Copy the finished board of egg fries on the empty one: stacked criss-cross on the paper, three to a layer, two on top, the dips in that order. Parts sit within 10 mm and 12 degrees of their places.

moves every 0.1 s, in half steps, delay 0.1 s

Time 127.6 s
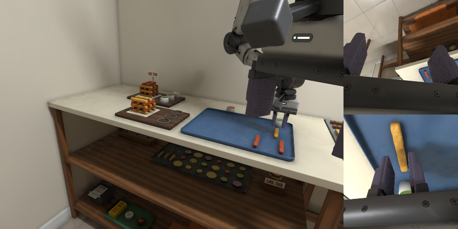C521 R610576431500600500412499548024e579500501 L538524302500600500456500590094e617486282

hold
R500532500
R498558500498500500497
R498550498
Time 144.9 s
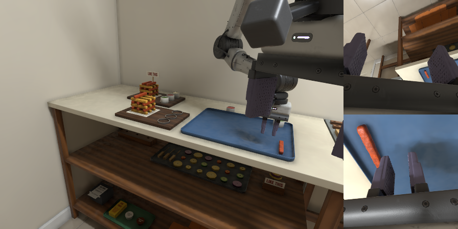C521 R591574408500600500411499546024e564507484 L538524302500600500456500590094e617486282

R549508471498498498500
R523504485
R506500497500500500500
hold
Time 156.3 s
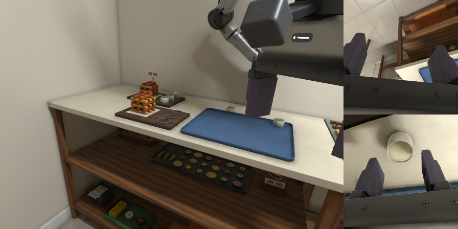C521 R617573508500600500588500453058e562470529 L538524302500600500456500590094e617486282

R500530500
R498556502500500500497
R498550500
R500526500
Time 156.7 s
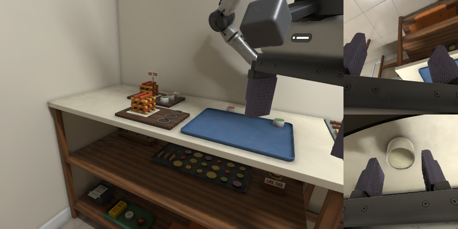C521 R617579508500600500588500453058e564474527 L538524302500600500456500590094e617486282

hold
R500502500
R500500500500500500497
hold
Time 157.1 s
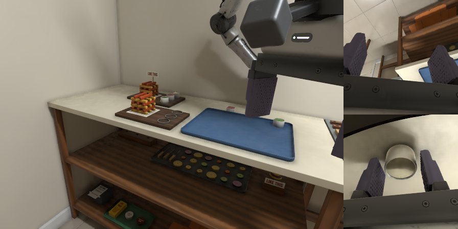C521 R617582508500600500588500453055e565476526 L538524302500600500456500590094e617486282

R500500500500500500497
hold
R500500500500500500497
hold
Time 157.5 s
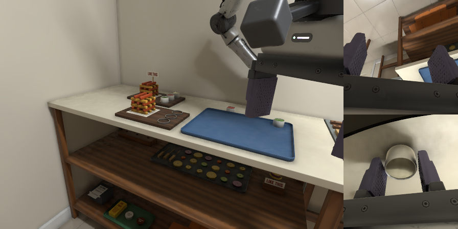C521 R617582508500600500588500453049e565476526 L538524302500600500456500590094e617486282

R500500500500500500497
hold
R500500500500500500497
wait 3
R500478500
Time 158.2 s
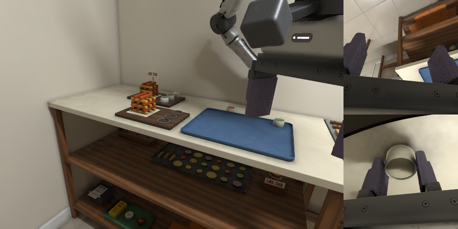C521 R617582508500600500588500453043e565476526 L538524302500600500456500590094e617486282

R494456499
R465448492
R429454479
R402472470e438458507
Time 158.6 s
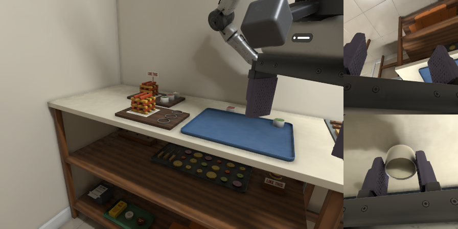C521 R615575508500600501588500453043e561471529 L539524302500600500456500590094e617486282

R394490467
R390498466
R390500466
R390500468
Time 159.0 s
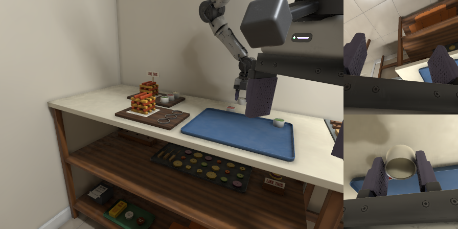C521 R593571501500600500588500453043e549463529 L538524302500600500456500590094e617486282

R390500466
R390500466
R390500466
R390498468
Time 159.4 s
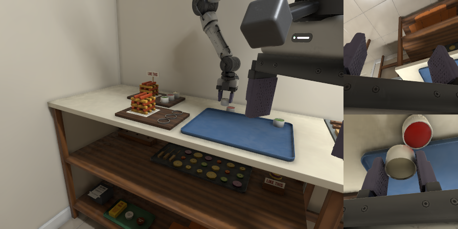C521 R569572494500600500588500453043e540457528 L538524302500600500456500590094e617486282

R390498468
R390500468
R390500466
R390500466
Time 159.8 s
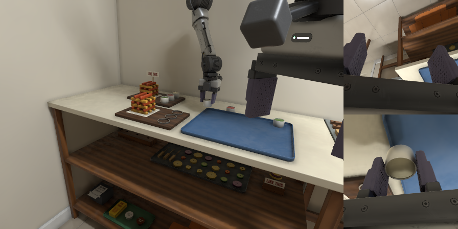C521 R545571487500600500588500453043e532454525 L538524302500600500456500590094e617486282

R390498468
R392500467
R400502469
R427512476
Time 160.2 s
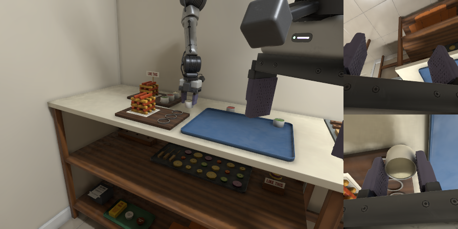C521 R522571479500600500588500453043e524454519 L538524302500600500456500590094e617486282

R459522488
R484518498e486510481
R494506499
hold
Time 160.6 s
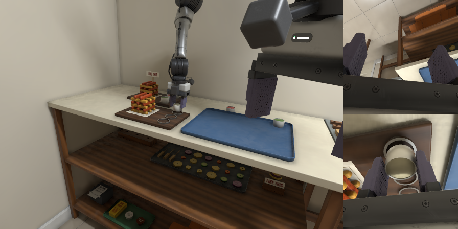C521 R511575476500600500588500453043e519456513 L538524302500600500456500590094e617486282

hold
hold
hold
R500506500
R502512500
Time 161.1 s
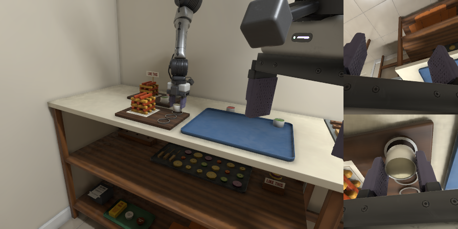C521 R511575476500600500588500453043e519456513 L538524302500600500456500590094e617486282

R502514500
R500512500
R500508500
R500506500
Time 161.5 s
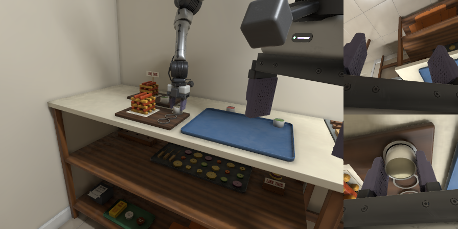C521 R511577476500600500588500453043e519458511 L538524302500600500456500590094e617486282

hold
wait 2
R500500500500500500510
hold
hold
